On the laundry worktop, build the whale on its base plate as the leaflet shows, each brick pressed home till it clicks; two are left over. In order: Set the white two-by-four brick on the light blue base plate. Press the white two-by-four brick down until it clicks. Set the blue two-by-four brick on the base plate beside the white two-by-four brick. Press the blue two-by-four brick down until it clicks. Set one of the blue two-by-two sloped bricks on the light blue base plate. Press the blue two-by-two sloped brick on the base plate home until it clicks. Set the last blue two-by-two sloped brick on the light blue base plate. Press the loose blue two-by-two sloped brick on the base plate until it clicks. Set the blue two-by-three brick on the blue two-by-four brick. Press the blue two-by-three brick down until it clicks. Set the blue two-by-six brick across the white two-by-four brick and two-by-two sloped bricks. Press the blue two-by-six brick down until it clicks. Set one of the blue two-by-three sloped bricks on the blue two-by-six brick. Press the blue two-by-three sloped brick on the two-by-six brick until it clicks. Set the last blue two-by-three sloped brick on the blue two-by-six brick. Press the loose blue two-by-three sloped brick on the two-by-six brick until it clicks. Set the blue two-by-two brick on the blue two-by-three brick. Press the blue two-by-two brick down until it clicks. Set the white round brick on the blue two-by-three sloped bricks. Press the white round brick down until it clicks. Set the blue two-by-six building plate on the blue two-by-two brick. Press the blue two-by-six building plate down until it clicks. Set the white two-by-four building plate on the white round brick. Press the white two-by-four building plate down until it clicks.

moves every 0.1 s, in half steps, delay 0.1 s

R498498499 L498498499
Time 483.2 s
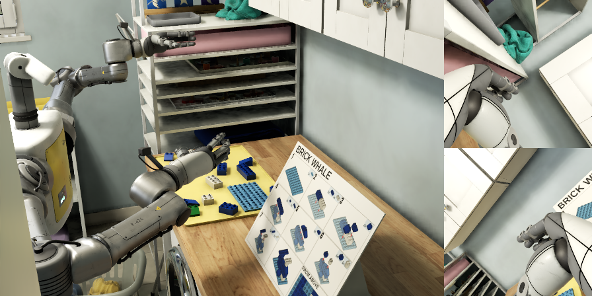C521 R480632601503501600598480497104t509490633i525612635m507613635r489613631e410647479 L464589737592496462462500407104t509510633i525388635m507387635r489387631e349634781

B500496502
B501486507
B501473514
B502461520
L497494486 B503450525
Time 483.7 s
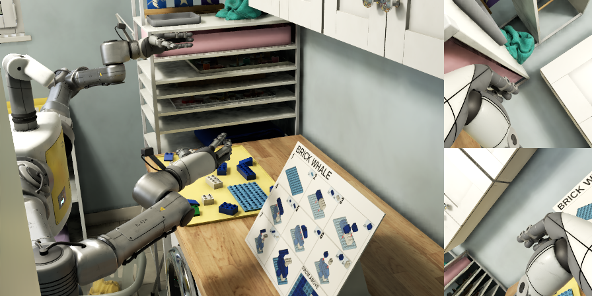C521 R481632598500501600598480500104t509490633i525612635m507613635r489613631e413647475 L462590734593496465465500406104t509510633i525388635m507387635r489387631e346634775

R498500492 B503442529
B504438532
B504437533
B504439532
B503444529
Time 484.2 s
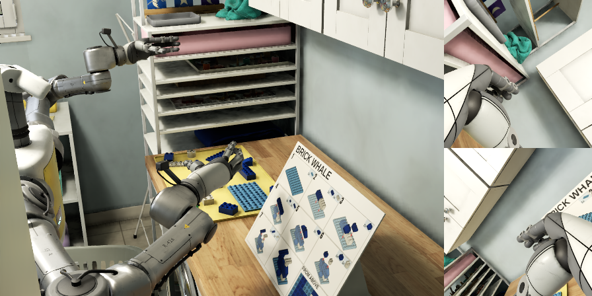C521 R488632579488501599597480512104t509490633i525612635m507613635r489613631e437647448 L452589711597496477477500403104t509510633i525388635m507387635r489387631e331634737

B503451525
B502462520
B501474514
B500488506
hold
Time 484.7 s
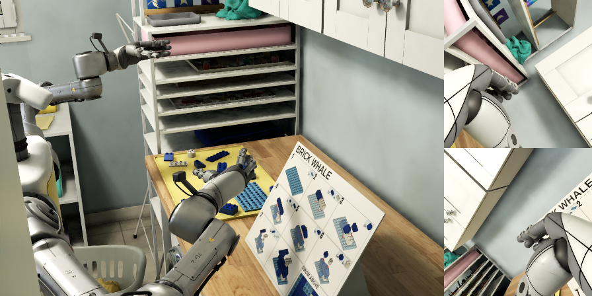C521 R493632569482501598596480518104t509490633i525612635m507613635r489613631e450647437 L449589699598496483483500401104t509510633i525388635m507387635r489387631e326634719

hold
hold
hold
hold
hold
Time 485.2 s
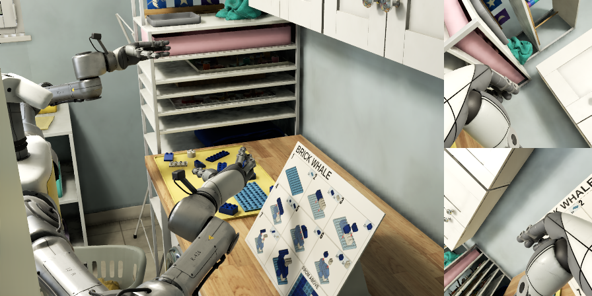C521 R493632570482501598596480518104t509490633i525612635m507613635r489613631e450647436 L448589700598496483483500401104t509510633i525388635m507387635r489387631e326634718

hold
hold
R497496500 L497496500
R499484499e501488501 L497484497e500484500
R499468499e501472501 L497468497e501466501
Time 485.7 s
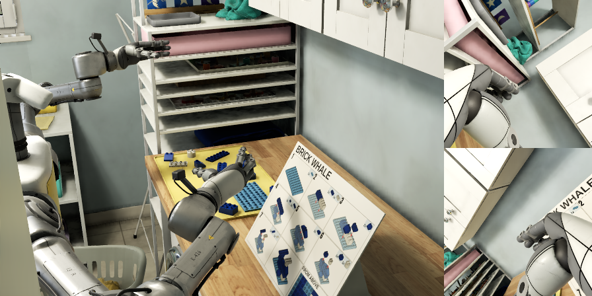C521 R493631570482501598596480518104t509490633i525612635m507613635r489613631e450646436 L448589700598496483483500401104t509510633i525388635m507387635r489387631e326634718

R497454497e501458501 L497454497e501454501
R496448499e501450501 L497446497e504450501
R497444500e501448501 L499442499e504448501
R499450499e501454501 L499450499e504454501
R499460499e501462501 L497460500e500458500
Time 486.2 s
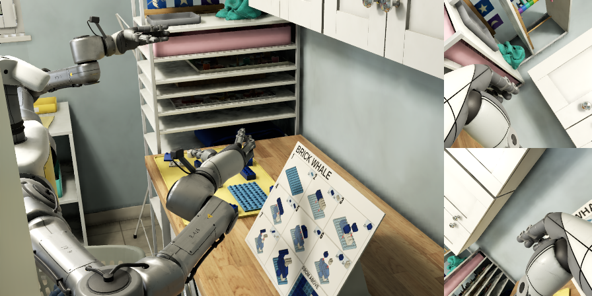C521 R493617570482501598596480518104t509490633i525612635m507613635r489613631e450632436 L448575700598496483483500401104t509510633i525388635m507387635r489387631e327621718

R499472499e501474501 L496472499e496464499
L497486497
hold
R499498499
hold
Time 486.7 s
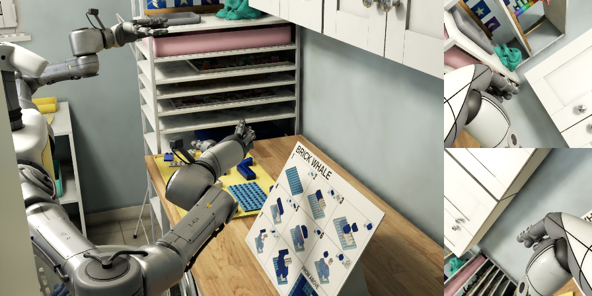C521 R493614570482501598596480518104t509490633i525612635m507613635r489613631e450629436 L448572700598496483483500401104t509510633i525388635m507387635r489387631e326616718

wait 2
Li498500500m499509500r500503500
Li496500500m499532493r499526500
Li493500500m499556471r499558481
Li493500500m500552453r500563454
Lm501532454r501541446
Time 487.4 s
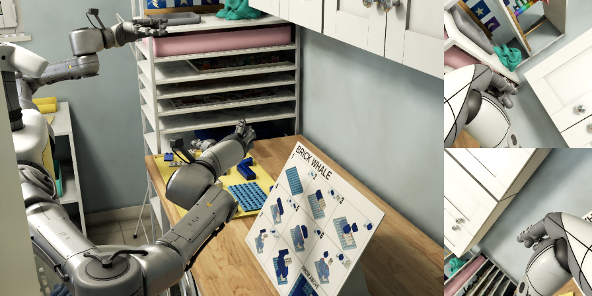C521 R493614570482501598596480518104t509490633i525612635m507613635r489613631e450629436 L448571700598496483483500401090t509510633i521388635m505421627r488415630e326616718

Lr502514462
hold
Lm501501497r501501493
Lr500500495
hold
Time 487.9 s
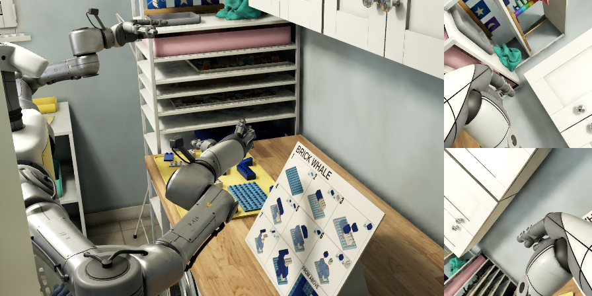C521 R493614570482501598596480518104t509490633i525612635m507613635r489613631e450629436 L448571700598496483483500401074t509510633i516388634m506453581r490457575e326616718

hold
hold
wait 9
Re503480500
Re500458500
Re499452499 L497498500
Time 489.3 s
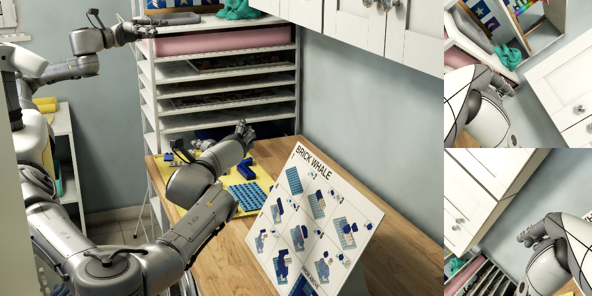C521 R493614570482501598596480518104t509490633i525612635m507613635r489613631e450627436 L448571700598496483483500401074t509510633i516388634m507453581r489457571e326616718

Re500454503
Re500456503
Re500454506
R498500493t500502501i500498501m500498500r500498500e496458504 Lt501496501i500507502
R503502479497504500500t501505501i500494501m500494500r500494500e481468491 Lt501492501i500511502
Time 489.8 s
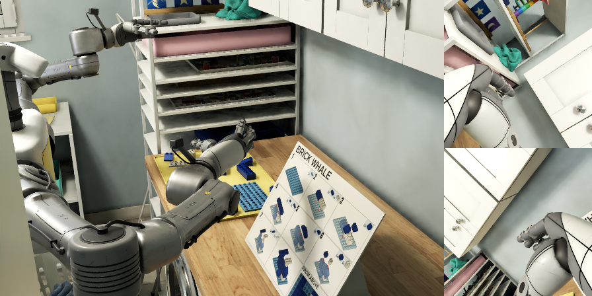C521 R493614570482501598596480518104t509490633i525612635m507613635r489613631e450614437 L448571700598496483483500401074t509510633i516388634m507453581r489457571e326616718

R508508459494508500500t501509501i500491501m500491500r500491500 Lt502490501i500513501
R514512437490512502500t502510500i500492499m500489500r500489500 Lt502489500i500511500
R517514421487516502500t502510500m500489500r500489500 Lt502491500i500509500
R521516411486522504500t501509500m500489500r500489500 Lt502491500i500509500
R521518405482526505500t501509500i500498499m500489500r500489500 L500502500t502491500i500509500
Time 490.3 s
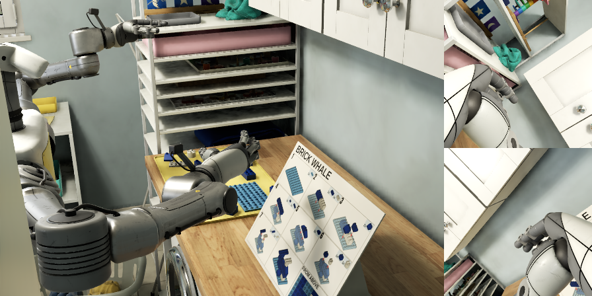C521 R496617558490507599598482511082t511502634i525599637m506600635r489600631e438605431 L448571700598496483483500401051t511496634i516404636m507453581r489457571e326617718

R522520404481528507500t502510500i500494500m500489500r500489500 L509516505500502503500t502491500i500503500
R522518407481530507500t502510500i500490500m500494500r500495500 L520534510500506506500t501497500i500503500
R522518410482530508500t501508500i500489500m500495500r500495500 L533552517502512510500t501497500
R521518411481530509500t500503500i500489500m500496500r500497500 L542566522503514511500t500493499i501510499m500500499
R520518413482530511500t500502500i500495500 L548574527504518514500t500502500i500500499e494496497
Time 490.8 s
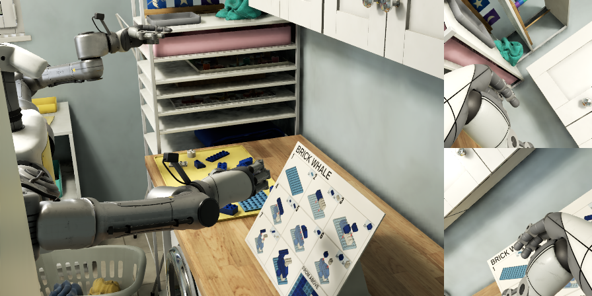C521 R504623533515523596598488488057t513516634i525591635m506587635r489588631e416593427 L453578702598500478478500402038t512487634i516413636m507453581r489457571e326618718

R521516414482530511500i500499500m500499500 L551580527505520518500t500501500i500499500
R521516414484530512500t501515498i500493499m500496499r500499500e458462511 L551584527507522519500t499502500
R522516412484532512500t500501500i500498500m501500500e466452520 L551586524508522518500e519496506
R522518410486532512500m500501500e473442530 L549588520509524519500e526504510
R524520408486530512500m500502501e483440533 L547588513511524521500e532492510
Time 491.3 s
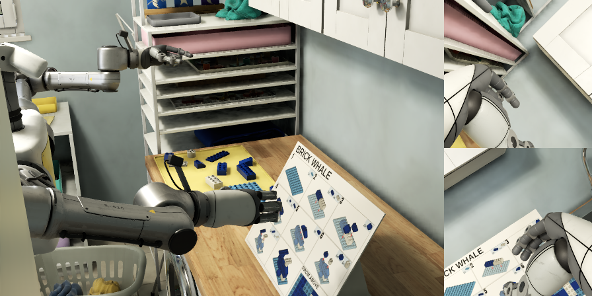C521 R511628509537540584592494462040t514525633i525581635m507582635r489584631e404582430 L467601708591516461461500408036t513485634i516413636m507453580r489457571e327616718

R525518407486530512500e492448533 L546590506511526521500
R525518407488528513500e499454531 L542592498511526521500
R521516417491524510500t500499500e505466524 L538590488512526519500e546466506
R518514430493518507500e508478518 L532586483515526519500e550476507
R513510450496512504500e509488511 L526578480515522516500
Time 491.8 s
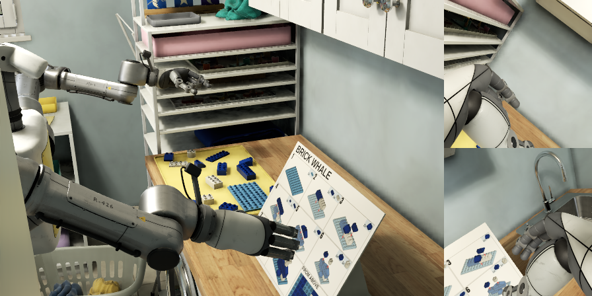C521 R519635483551555566579499439049t513518634i525583635m507584636r489584631e402569438 L479629707573537443438500421036t513485634i516414636m507453580r489457571e340610721

R507506466497508503500e507494507 L519570476513520515500
R503502479499506501500 L514568472512520514500e537506509
R499500489 L511578464515522513500
R498498496 L509590454516524515500
L506590449516522515500
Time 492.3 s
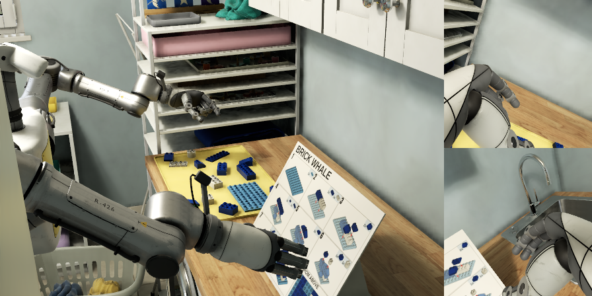C521 R521637476553557562576500435049t513518634i525583635m507584636r489584631e402568439 L484648701557552436425500434036t513485634i516414636m507453580r489457571e348612723

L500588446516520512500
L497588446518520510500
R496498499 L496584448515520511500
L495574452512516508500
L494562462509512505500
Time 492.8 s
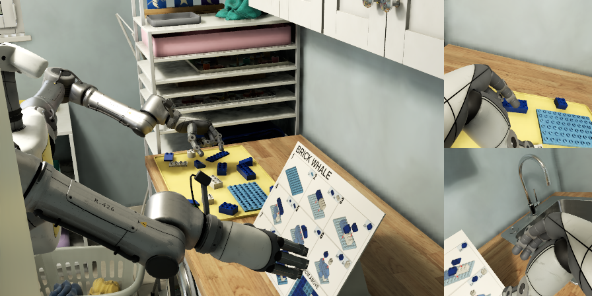C521 R521637476554557562576500435049t513518634i525583635m507584636r489584631e402568438 L484672687538566435414500450036t513485634i516414636m507453580r489457571e358622725

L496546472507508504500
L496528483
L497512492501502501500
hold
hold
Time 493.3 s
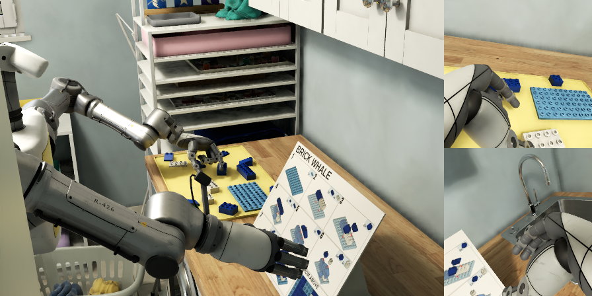C521 R521637476553557562576500435049t513518634i525583635m507584636r489584631e402568438 L483683680531571436410500456036t513485634i516414636m507453580r489457571e361630725

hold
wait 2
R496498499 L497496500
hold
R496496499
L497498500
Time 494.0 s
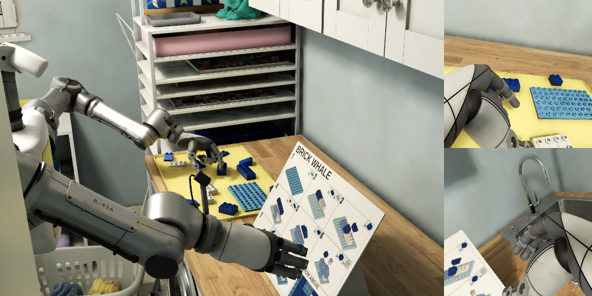C521 R521637476554557562576500435049t513518634i525583635m507584636r489584631e402568438 L483683680531571436410500456036t513485634i516414636m507453580r489457571e361630725

hold
L496498499
L492500488
L490502475501502499500
L485502463501506499500
L484502456500508500500
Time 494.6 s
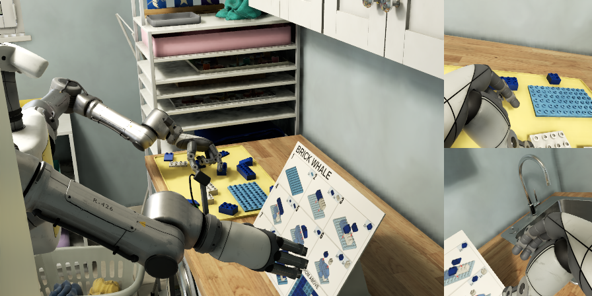C521 R521636476553557562576500435049t513518634i525583635m507584636r489584631e402568438 L482684678531571436410500456036t513485634i516414636m507453580r489457571e360631725

L484502461500506500500
L487502469
L492500482500502500500
hold
hold
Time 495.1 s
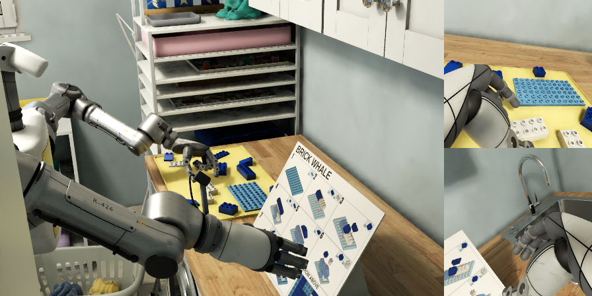C521 R521636476553557562576500435049t513518634i525583635m507584636r489584631e402568438 L479684669528571436408500460036t513485634i516414636m507453580r489457571e360634725

hold
L502510489t501497500i500503500e511512499
L507520480497502500500t501493500i500507500
L509526478t502490500i500510500
L506526481t502490501i500511500
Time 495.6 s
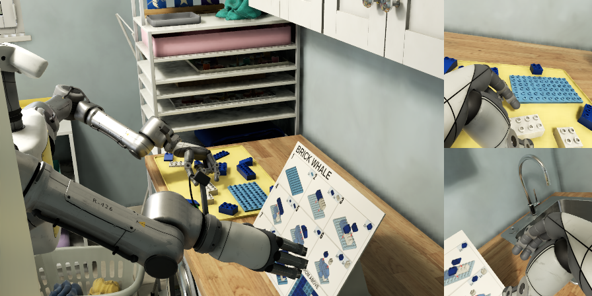C521 R521636476553557562576500435049t513518634i525583635m507584636r489584631e402568438 L480687666527570434408500461029t513481634i516418636m507453580r489457571e362637725

L502522489t502492501i500511500
L498512496t501492500i499506500
Lt501497500i500506500
Lt500497499i500505499
Lt500491497i502512496m500500498r500499498
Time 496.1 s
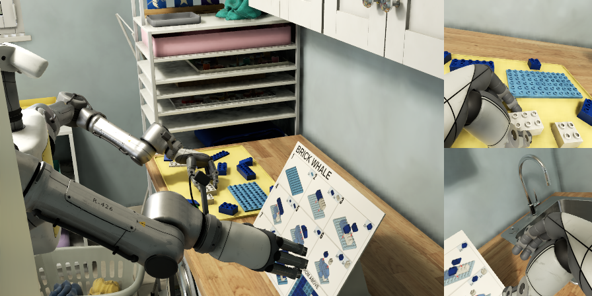C521 R521636476554557562576500435049t513518634i525583635m507584636r489584631e402568438 L481691664527570434408500461016t515472635i516427636m507453580r489457571e364643724

Lt501484495i503518494m500500496r500500497
Lt501483495r500500497
L499500499t501482495m500500497r500500497
Lt501482495m500500497r500500497
L497496500t501483495m500500497r500500497
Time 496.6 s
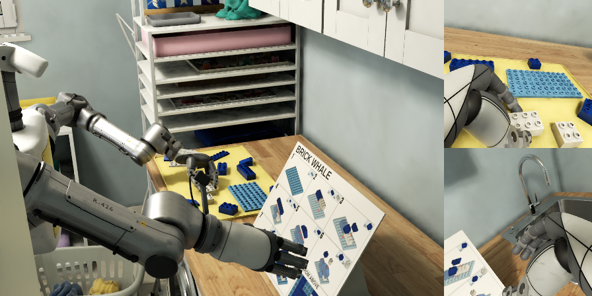C521 R521636476553557562576500435049t513518634i525583635m507584636r489584631e402568438 L481691664527570434408500461014t515472634i517430635m507453575r489456567e364643724

L500486500t501483496m500500497r500500497
L504472496t501483496m500500497r500499497
L523464483501502499500t501483496m500500497r500499497
L544464469501504499500t501482495m500500497r500499497
L567474456500508500500t501482495m500499497r500499498
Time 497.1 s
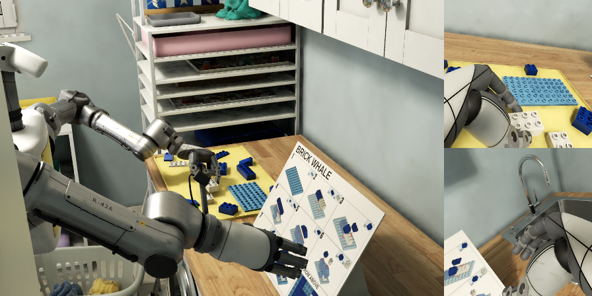C521 R521636476554557562576500435049t513518634i525583635m507584636r489584631e402568439 L486685661527570434407500462015t515472634i517430635m507453570r489455562e370641724

L584486446500510500500t501482495
L591492442500510500500t501483495r500498499
L588496442500510500500t501483495m500499499
L579498445501508499500t501483495
L570502453501506499500t501483496e583512467
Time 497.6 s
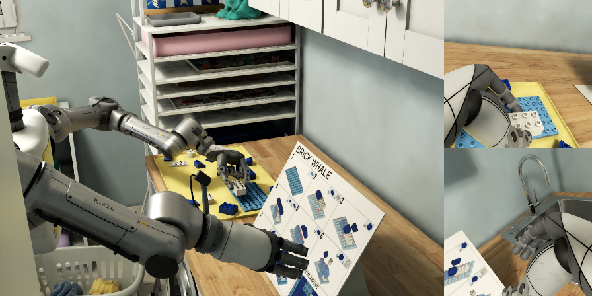C521 R521636476554557562576500435049t513518634i525583635m507584636r489584631e402568439 L509684646520570432404499472015t515472634i517430635m507451568r489453560e396647718

L548510468t501483496e560512473
L526516483t501483496e533516481
L508514494t501482495e512518489
L500508500t501482495e505512494
Lt501483495e503506497
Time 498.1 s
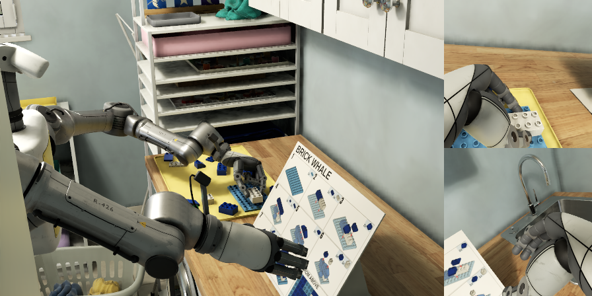C521 R521636476554557562576500435049t513518634i525583635m507584636r489584631e401568439 L516687641519571432404500473015t515472634i517430635m507451568r489453560e405650714

Lt501483495
Lt501483495
Lt501483496
L497498503t501483496
L497502506500498500500t501483496
L498506511500494500500t501482495
L499506510499494499500t501483495
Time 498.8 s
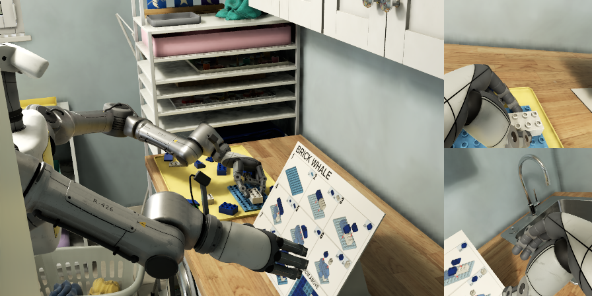C521 R521636476553557562576500435049t513518634i525583635m507584636r489584631e401568438 L516687641520571432404500472015t515472634i517430635m507451568r489453560e404650714

L499504507499496499500t501483495
L497504506500498500500t501483496
Lt501483496
L497500503t501483496
Lt501483495
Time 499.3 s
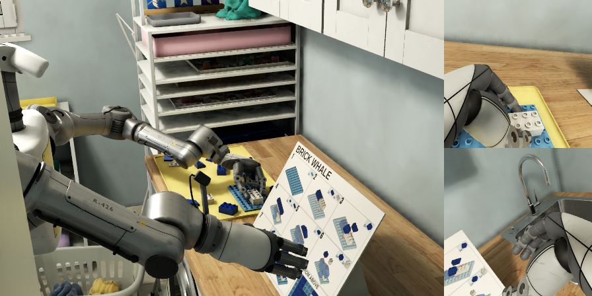C521 R521636476553557562576500435049t513518634i525583635m507584636r489584631e401568438 L516689643522570432405500469015t515472634i517430635m507451568r489453560e403652713

Lt501483495
Lt501483495
Lt501483496
Lt501483496
Lt501491498i501508498
Lt500500499i500500501
Lt500501500i500499500
hold
Lt500501500i500500499
Li500499500
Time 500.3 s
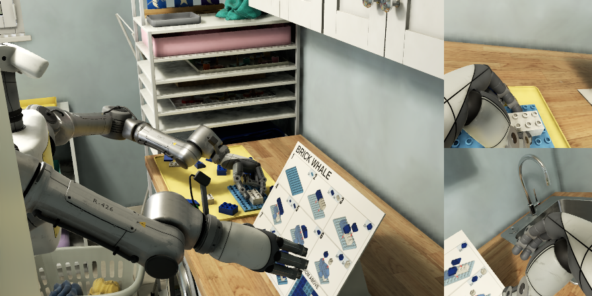C521 R521636476553557562576500435049t513518634i525583635m507584636r489584631e402568438 L516689643522570432405500469018t515474634i517428635m507451568r489453560e403652714

Lt499505500i500495500m500500501
Lt499506500i500492500m500501506r500502505
Lt499504500r500503507
Lt500501500m499500506r500502508
Lm499500506r500501506
Lm500501506
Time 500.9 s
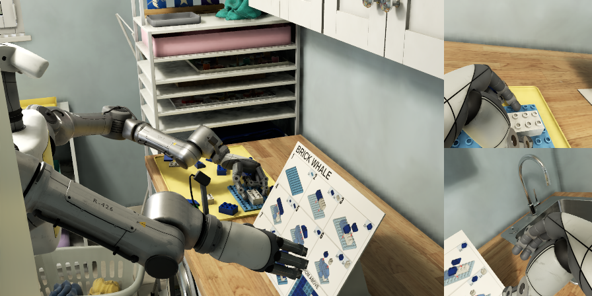C521 R521636476553557562576500435049t513518634i525583635m507584636r489584631e401568438 L516689643522570432405500469027t514479634i517420635m507452574r489456568e403652714

Lm500501505r500501502
L497496500r500500501
L497486500r500500501
L500470500
L510466504497500506500
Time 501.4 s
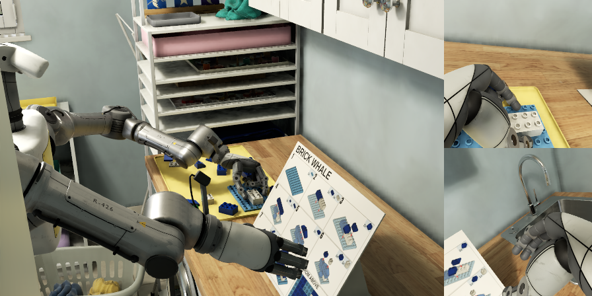C521 R521636476553557562576500435049t513518634i525583635m507584636r489584631e401568438 L517687643522570432405500469026t514479634i517419635m507453580r489456571e403651714

L527478509495500514500
L532492510495500517500
L523508507496500513500
L512516505499500507500
L502518504
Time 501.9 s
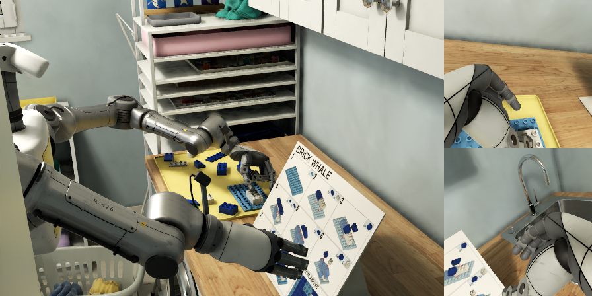C521 R521637476553557562576500435049t513518634i525583635m507584636r489584631e402568439 L522684645515570430405489469026t514479634i517419635m507453580r489456571e410643713

L497516503
L497520500t500501501
L499528501
L499532501
L499536501
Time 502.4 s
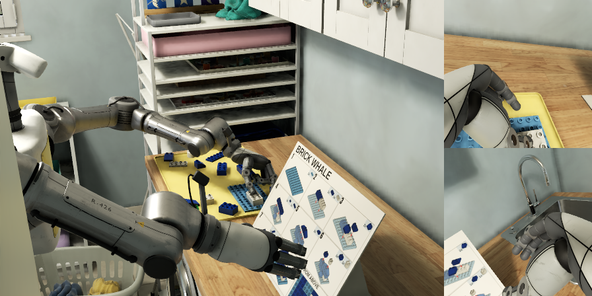C521 R520636476554557562576500435049t513518634i525583635m507584636r489584631e402568438 L523687645514569429406488469027t514479634i517419635m507453580r489456571e411644712

hold
L497528500
L497514500
L496502502
L494490500t499503501
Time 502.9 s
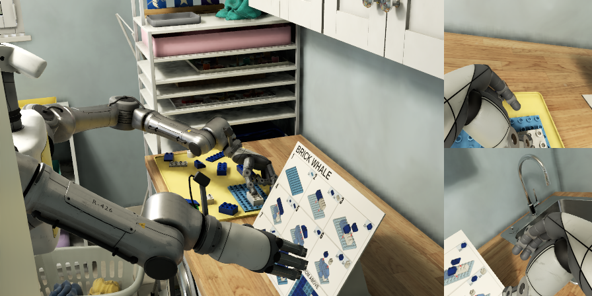C521 R521637476553557562576500435049t513518634i525583635m507584636r489584631e402569438 L523687645513569429406486469025t514477634i517419635m507453580r489456571e412644712

L496478510
L498466526t500501500
L500470530
L499484516t500499499
hold
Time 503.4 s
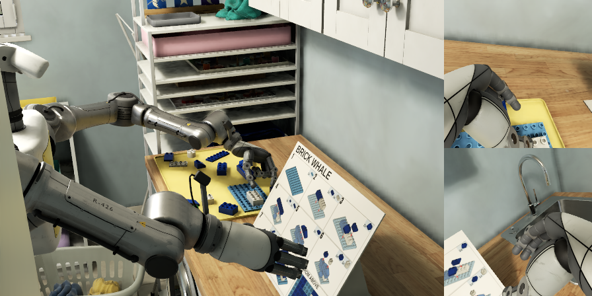C521 R521636476554557562576500435049t513518634i525583635m507584636r489584631e401568439 L523682649514570430406488469027t514479635i517419635m507453580r489456571e410640713

hold
hold
L489494515500502500500t499504500i499496500
L482490532503504500500t499506500i500494500
L473486551506506500500e473460518
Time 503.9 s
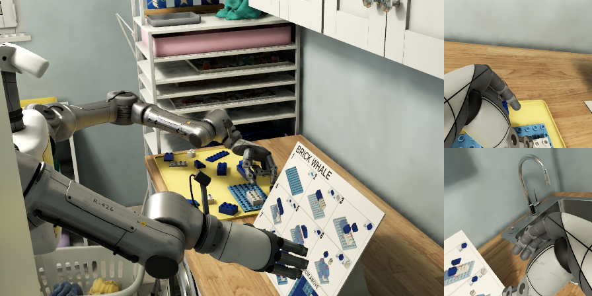C521 R521636476553557562576500435049t513518634i525583635m507584636r489584631e401568438 L522681651513570430405488470029t513480634i516418635m507453580r489456571e408638715

L465484563508510500500i500497500e468454520
L460484574513514498500
L456488582514518496500
L453492587515520498500
L453496587515520498500
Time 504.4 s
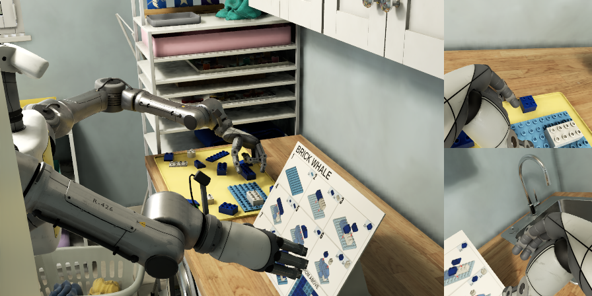C521 R521636476553557562576500435049t513518634i525583635m507584636r489584631e401569438 L513678670507577436402493480035t513485634i516413635m507453580r489456571e397627720

L455500586517520496500
L455506586517520496500
L453512584514520496500
L456514582514520496500
L460516574512516495500
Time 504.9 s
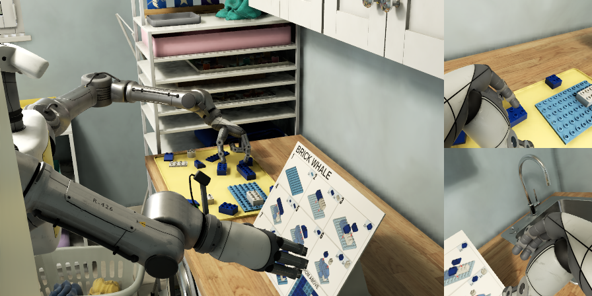C521 R521636476553557562576500435049t513518634i525583635m507584636r489584631e401569438 L502680691500584446400497496035t513485634i516413635m507453580r489456571e388626723

L465516563508512497500e486500504
L473514548507510498500
L482510532
L489506515
hold
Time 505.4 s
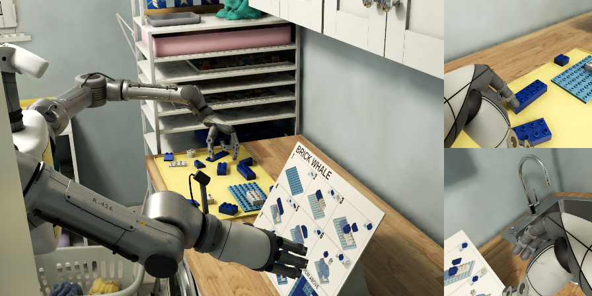C521 R521636476553557562576500435049t513518634i525583635m507584636r489584631e401569439 L493684707497588452400500506035t513485634i516413635m507453580r489456571e383627724

hold
hold
hold
L493500502t500498500i500502500
L490502502501500499500t501494500i500505500
L490508491t501491500i500509500
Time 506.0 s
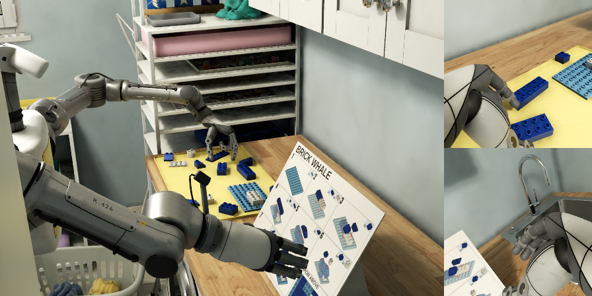C521 R521636476553557562576500435049t513518634i525583635m507584636r489584631e401569439 L493685708497588453400500506034t513484634i516414635m507453580r489456571e383626724

L492514479t502490500i500510500
L495522479t501491500i500511500
L498526482t501492500i500511500
L498522487t501493500i500505500
L498512493t500501500i500499500
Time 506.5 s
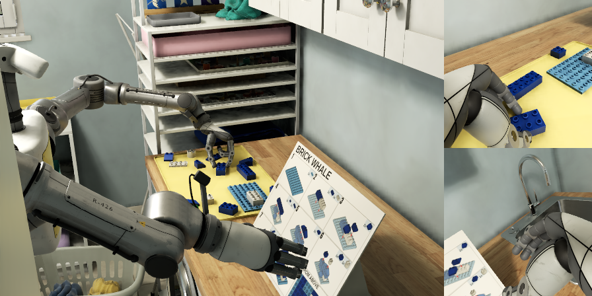C521 R521636476553557562576500435049t513518634i525583635m507584636r489584631e401569439 L492690703497588453400500506016t515472634i516428636m507453580r489456571e382628724

L497506497t500495498i501507498m500500499
Lt501490497i502514496m500500497r500500497
Lt500492498i501511497
Lt500493499i500507499m500500497r500500497
Lt500493499m500500497r500500497
